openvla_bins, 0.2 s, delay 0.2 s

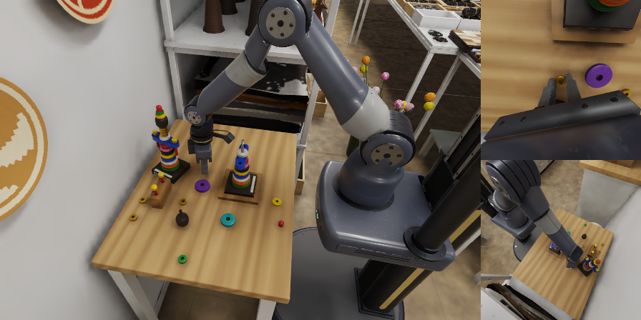R -119 25 934, -3 73 68, 16 67 -72, 22. Base. Camera 677, 2 -73 -68

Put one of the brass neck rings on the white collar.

143 107 103 128 133 133 28 128 128 128
